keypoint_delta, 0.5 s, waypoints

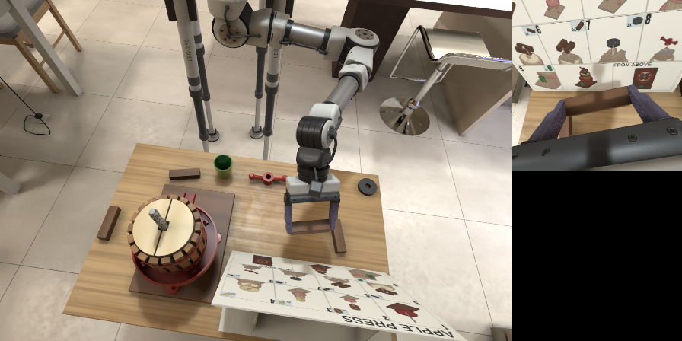R 156 615 209, 6 77 -64, -100 0 -9, 93. Base. Camera 1504, 4 86 50, 100 -4 0

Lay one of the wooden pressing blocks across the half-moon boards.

R425364450478498488496500509 B500500500
